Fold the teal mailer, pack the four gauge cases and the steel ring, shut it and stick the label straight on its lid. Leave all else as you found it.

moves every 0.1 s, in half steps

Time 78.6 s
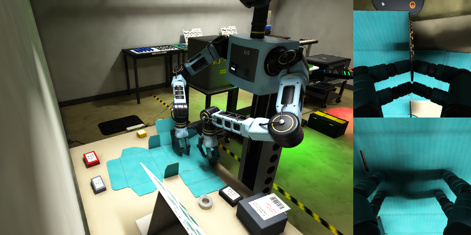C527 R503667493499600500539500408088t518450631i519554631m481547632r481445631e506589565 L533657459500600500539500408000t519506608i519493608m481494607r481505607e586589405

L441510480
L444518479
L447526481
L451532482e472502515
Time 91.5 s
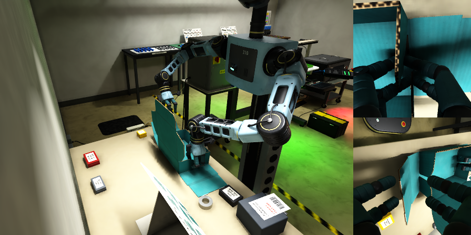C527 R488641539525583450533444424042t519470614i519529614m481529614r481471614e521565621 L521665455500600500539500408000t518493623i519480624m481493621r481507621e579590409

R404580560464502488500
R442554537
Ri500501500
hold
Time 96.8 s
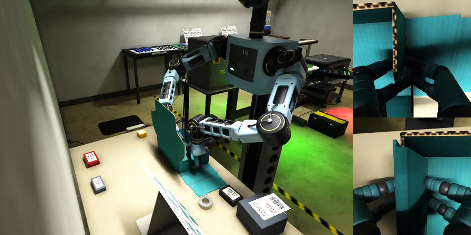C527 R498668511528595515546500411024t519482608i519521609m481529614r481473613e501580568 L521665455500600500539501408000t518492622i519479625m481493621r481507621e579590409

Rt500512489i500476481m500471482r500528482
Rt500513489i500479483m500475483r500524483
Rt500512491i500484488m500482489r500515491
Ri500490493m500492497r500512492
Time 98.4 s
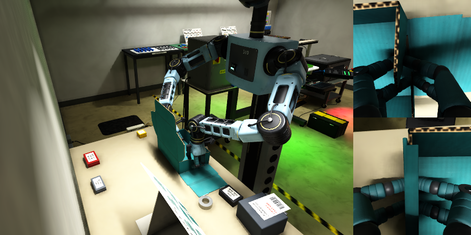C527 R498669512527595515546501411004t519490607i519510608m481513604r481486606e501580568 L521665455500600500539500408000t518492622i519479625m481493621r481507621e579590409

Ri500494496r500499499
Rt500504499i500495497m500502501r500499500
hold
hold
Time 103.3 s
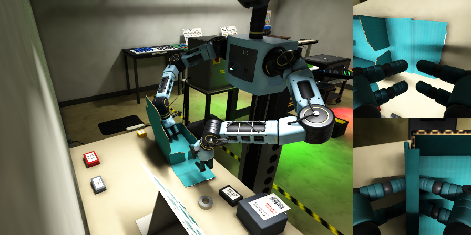C527 R493667526528595512539500408010t519488608i519513609m481514604r481487604e501576582 L522647440484590541535544417010t518513609i519487609m481487609r481513609e601578395

R510406502487500531500t500471512i500532514m500528523r500472522
R515386495482500544500t500468521i500533521m500538525r500462526e504436575
R524384479479500546500t500472518i500530517m500532518e504440560
R532410442484502534500i500517509m500518507r500482508
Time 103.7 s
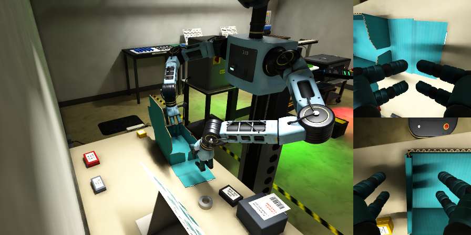C527 R495650525506600503539500408085t519449630i519550629m481552630r481450630e501568593 L522647441484590541535544417010t518513609i519487609m481487609r481513609e601578395

R540446408t500492503i500509503m500507502r500492502 L503504497
R541490394 L507530483501500503500
R536526400r500498500 L511558468505500504500
R526556431 L515578463
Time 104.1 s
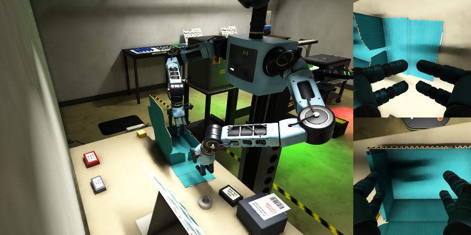C527 R500648509501600501538501407096t519444631i519556631m481556631r481445631e498569583 L523653438483589542534545418010t518513609i519487609m481487609r481513609e602579396

R517578464 L516582466506500502500
R509592489 L513578479
R504594502e512540475 L508574490
R502578505e510530480 L503564499
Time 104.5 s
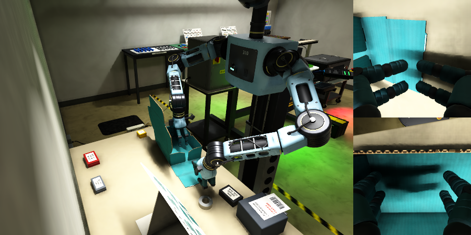C527 R501662506501600501538500407096t519444631i519556631m481556631r481444631e499575576 L524665434483588544534547419010t518513609i519487609m481487609r481513609e602583398

R500556504 L501554503
R503542503 L500540504
R501534503 L502526505
R503524503499498502500 L500514504
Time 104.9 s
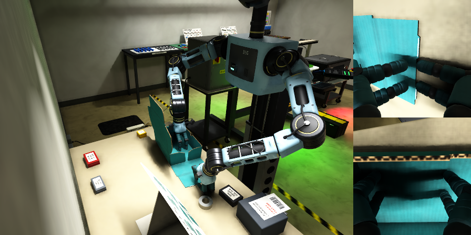C527 R501667506500600500538500407096t519444631i519556631m481555631r481443631e500578574 L524671434483588544534547419010t518513609i519487609m481487609r481513609e601586400

L498506506
R500524504m500501500 L494504509
L493504512
L492502514
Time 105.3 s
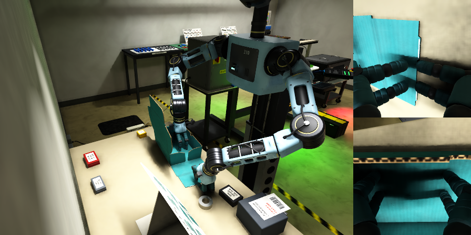C527 R501667506500600500538500407097t519443631i519556631m481555631r481443631e500578574 L524671435482588543534547418009t518512608i519487609m481487609r481512608e600587400

Ri500500501r500502501 L494502515
Rt500501501m500502501 Lt500501502
Lr500502502
Rt500502501m500503500
Ri500501500r500503501
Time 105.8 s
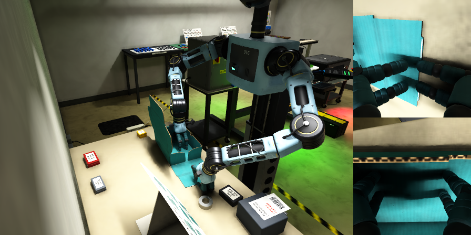C527 R501667506500600500538500407097t519443631i519556631m481555631r481443631e500578574 L524671436482588543534547418010t518513609i519487609m481487609r481513609e600587400

hold
Rm500504500r500504501
hold
R500522504t500503501i500501500m500504500 L494496509t500500502
R500520504r500504501 L494490509500502500500
Rm500504500 L494482510
Rr500504501 L493474512r500499501
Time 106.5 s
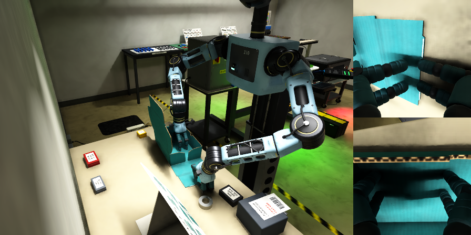C527 R501667506500600500538500407097t519444631i519556631m481555631r481443631e500578574 L524670436483589543533546418012t518515611i519487609m481487609r481515610e600587400

Rm500505499 L492466514t501498499r500498500
Rr500504501 L492462519t501497498r500497499
L491460522t501496497r500496498
L489462528e495486491
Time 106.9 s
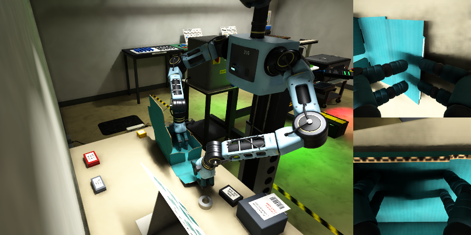C527 R501667506500600500538500408097t519443631i519556631m481556631r481443631e500578574 L524665437483589543533546418012t519515611i519487609m481487609r481516611e601585399

Rr500505501 L488464530t500495498r500496498
Rt500503501 L486468533r500496498
Rm500501500 L486472533t500496499r500496499
Rt500504501 L487478531t500497499
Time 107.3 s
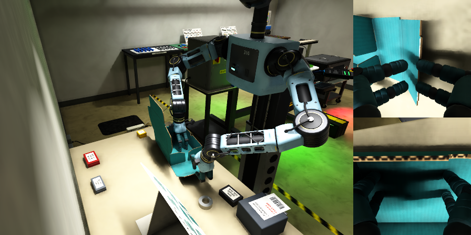C527 R501667506500600501538500408097t519443631i519556631m481559631r481443631e500578574 L522659440483589543533546418009t519512608i519487609m481487609r481512608e600582398

Rm500500501 L489486526
Rm500499500r500506501 L494494515502500501500
Rm500498500 L504504491504500502500t499500502
Rt499504501 L514512467506500502500t499501502r500501502
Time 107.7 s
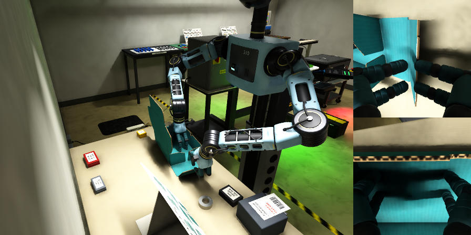C527 R501667506500600501538501408097t519444631i519557631m481559631r481444631e500578574 L521657442483588544533547418007t519510607i519487609m481487609r481510607e599582398

Rm500497501r500506502 L519524454507500503500t499502502r500502502
Rm500496501 L519530454509500504500
L514534465511500505500t500502500
Ri500499501m500495501 L507530477511498505500r500501500
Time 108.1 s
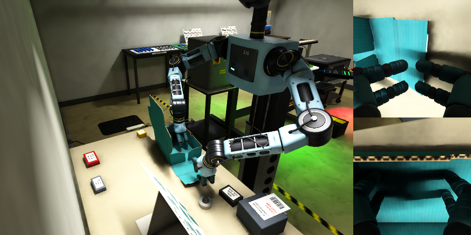C527 R501667506500600501538501408097t519444631i519557631m481559631r481444631e500578574 L524661435481586548532551420009t518512609i519487609m481487609r481512609e603582397

Rm500495501 L505522489
Rm500495501
Rt500503501i500499501m500495501
Rm500495501
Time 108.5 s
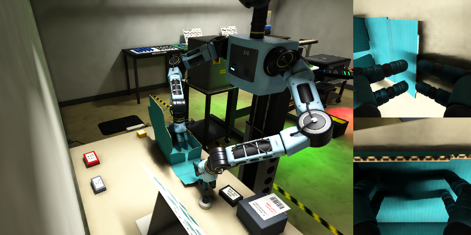C527 R501667506500600501538501408097t519444631i519557631m481557631r481444631e500578574 L525664433480584551532555422010t518513609i519487609m481487609r481513609e603583398

Rm500495501
Ri500499501
hold
Rm500495502
L497500501
Ri500499501 L497500503500502500500
Rm500495501
Rr500507502
L497500501
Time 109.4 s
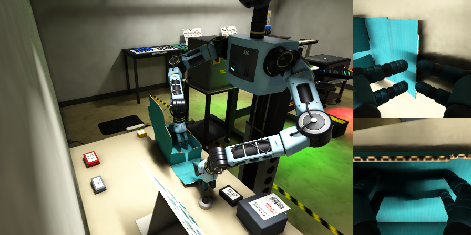C527 R501667506500600500538500408097t519444631i519556632m481556631r481443631e500578574 L525664434480584551531554422010t518513609i519487609m481487609r481513609e603584398

hold
Ri500498500
hold
Rr500508501 L498506506502500501500t500511500i500489500m500488500r500512500
L494516515506500502500t500514503i500486503m500486503r500515503
Rt500504500 L492522520m500488502
L492522520506500502500i500493502r500507502
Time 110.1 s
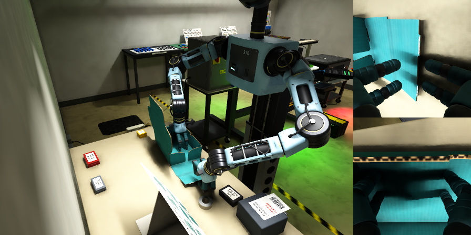C527 R501667506500600500538500408097t519444631i519556631m481556631r481444631e500578574 L524666435479583552530556423033t518525611i519476611m481476611r481525611e602585399

L492514520
L490508524504498502500
L486502533m500499500
Rt499504501r500507502 L483500541502500501500
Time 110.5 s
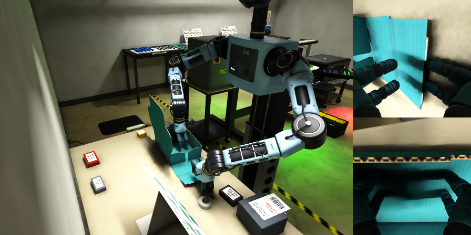C527 R501667506499600500538500408097t519444630i519557631m481556631r481444631e500578574 L523668439479581554530558425038t518527612i519473612m481473612r481527612e601587400

L481498546
Rm500494501 L479496546
Rt500504502 L482490538
L486480529
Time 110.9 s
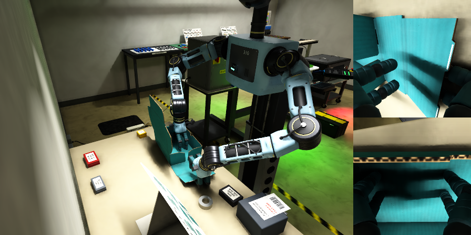C527 R501667506500600500538500408096t518444631i519556631m481556631r481444631e500578574 L520667445479581554530558425038t518527612i519473612m481473612r481527612e598589402

L490464524
L491444522e499476487
Ri500498501m500495502 L489428528
L485418537
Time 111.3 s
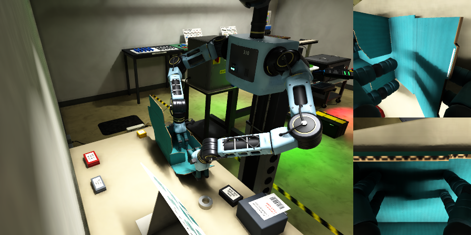C527 R501667506500600501538501408096t518444631i519556631m481556631r481444631e500578574 L518660449478581554530558425038t518527612i519473612m481473612r481528612e598586400

L480416550t500500499
L474418563
Rr500507502 L470426574r500499499
L467436582
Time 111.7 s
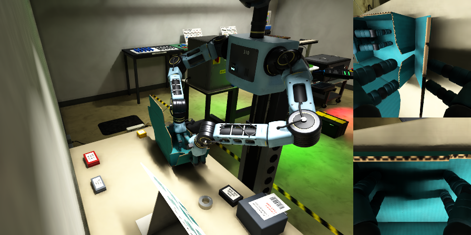C527 R501667506500600500538500408096t518444631i519556631m481556631r481444631e500578574 L515647457479581554530558424038t518527612i519473612m481473612r481528612e595584399

L465450585
L465464585
Rt500504500 L467476575
L476488559
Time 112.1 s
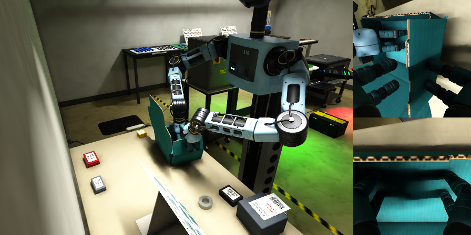C527 R501667506499600500538501408096t518444631i519556631m481556631r481444631e500578574 L510640470479581554530558424038t518527611i519473612m481473612r481527612e587586403

L492490520502500501500
Rt500502501 L514486467504500502500
Rr500506501 L531480420506500502500
L542478392506500502500e578452452
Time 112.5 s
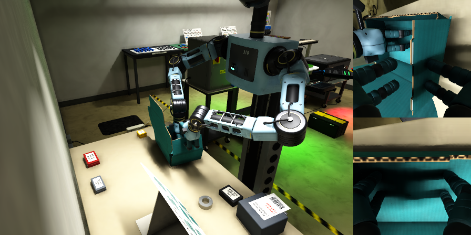C527 R501667506499600500538501408095t518445631i519556631m481556631r481444631e500578574 L511638469478580555530559425038t518527611i519473612m481473612r481527611e589585402

L546484381507500503500
Rt500501500m500495501 L551494376509500504500
L551510376511500505500
L549530380511500505500
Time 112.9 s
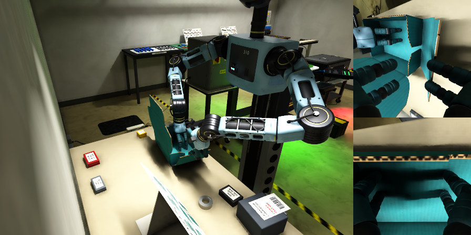C527 R501667506500600500538500408095t518445631i519556631m481556631r481444631e500578574 L517636452477578558529563428038t518527611i519473612m481473612r481527611e602578395

L544554393509500504500
L535580408
Rt500501501 L527580433
L516558461
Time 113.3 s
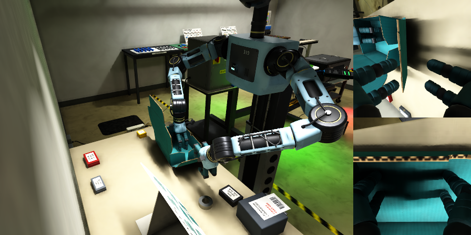C527 R501667506500600500538500408095t518445631i519556631m481556631r481444631e500578574 L524646434475574562527567431038t518527611i519473612m481473612r481527611e608577395

Rm500496501
Rt501501501
hold
Ri500499500
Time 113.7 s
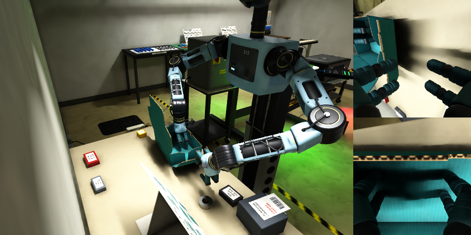C527 R501667506500600500539500408095t519444632i519555631m481555631r481444631e500578574 L525650432475574562527567431038t518527611i519473612m481473612r481527611e608578395

Rm500497501
L495512511502500501500t500503503i500497503m500497503r500503503
Rt500501500 L487536527507500503500
L480558544511500505500
Rm500498501 L477572556515498506500
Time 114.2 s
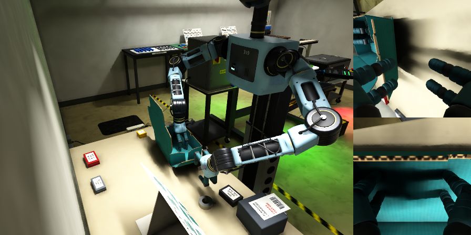C527 R501667506500600500539500408095t519444631i519555631m481555631r481445631e500578574 L524653434475573564527569432043t519530614i519470614m481470614r481530614e607582397

Rt500501500r500505501 L474562563515498506500
Rt499500500i500499500 L471536570515498506500e472540525
Rt500499500i500499500 L470508574513498505500
Ri500500501 L469484576511500505500
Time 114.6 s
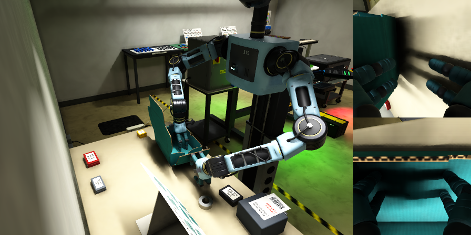C527 R501667506499600500539500408095t519444631i519556631m481555631r481445631e500578574 L520661443472566570525575439044t518530614i519470614m481470614r481530614e602589402

Rr500504501 L468472578509500504500
Rm500498500 L468466578
Rm500499500 L468470578504500502500
L468476573
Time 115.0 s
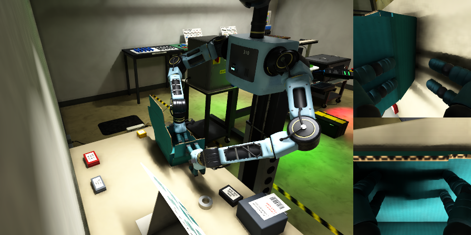C527 R501667506500600500539500408095t519444631i519556631m481555631r481445631e500578574 L516657455471562573524578442044t518530614i519470614m481470614r481530614e599591403

Ri500501500 L473482567500500500500
L477488556494500498500
Rr500503501 L481496546489500495500m500499500
L484502539483500493500i500499500e465492501
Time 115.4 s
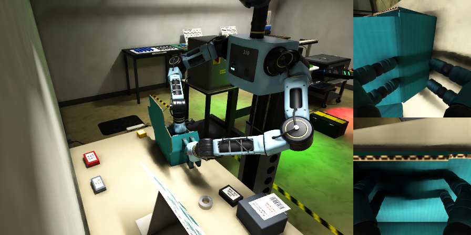C527 R501667506500600500539500408095t519444631i519556631m481555631r481445631e500578574 L512655465471564572524577441042t518530614i519472613m481472613r481530614e595592405

Rt499499500i500501500m500500501 L486510535480500492500i500497501
L486518533474500489500i500495502m500495502
L489524528469500487500i500495502
L492526520463500485500i500496502m500496502
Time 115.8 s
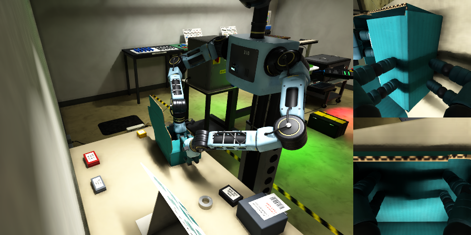C527 R501667506500600500539500408096t519444631i519556631m481555631r481445631e500578574 L510656470474573564527569433044t519530614i519470614m481471613r481530614e589591405

L496524516457502478500m500496502
L499520519451502467500
Rm500501500 L504522521445504454500
Ri500502499r500502501 L511534522441506444500
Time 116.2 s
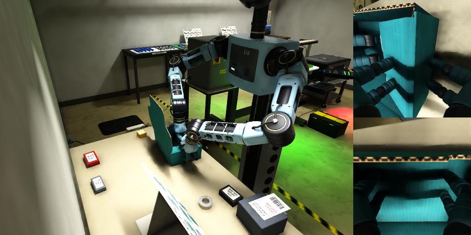C527 R501667506499600500539500408096t518444631i519556631m481556631r481445631e500578574 L510659473486588546535547419045t519530614i519469615m481469614r481530614e579589409

L516542519442508440500
Rt500499500 L520542515447510440500i500500499
Ri500501500 L520534510459510447500i500501499
Rr500501501 L517530507472510458500
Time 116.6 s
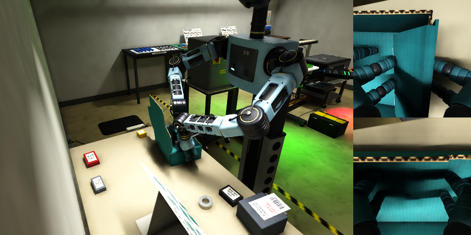C527 R501667506499600500539501408097t518444631i519557631m481556631r481445631e500578574 L513666474517597520540512409045t519530614i519469615m481468615r481530614e563590422

L511522505483506474500m500499500
L507514503491504485500
Ri500499501
Rm500501500r500500501 Lm500500499
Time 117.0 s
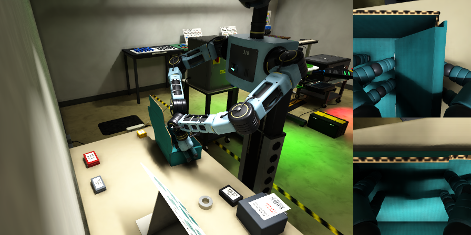C527 R501667506499600500539501408097t518444631i519557631m481556631r481445631e500578574 L515668475528595512538500407044t519530614i519470614m481468616r481530614e559590428

hold
Ri500499500 Lm500501499
Rt500499500 Lm500501498
L503504499t500496497i500504497m500499500
Ri500498500 L503504497m500499500
